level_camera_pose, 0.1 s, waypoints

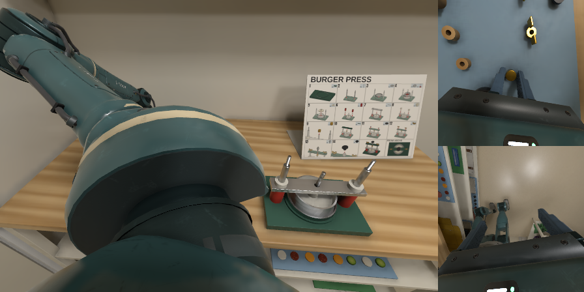R 350 220 -269, 0 100 0, 30 0 -95, 110. L -205 456 509, 24 96 -16, -55 0 -83, 25. Base. Head 72 39. Camera 483, 0 64 77, 100 0 0
R587555183500600500530500405110 L449614377524596484445500417025 B500500500 E500500

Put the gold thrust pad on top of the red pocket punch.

L449614377524596484445500417000 E498500
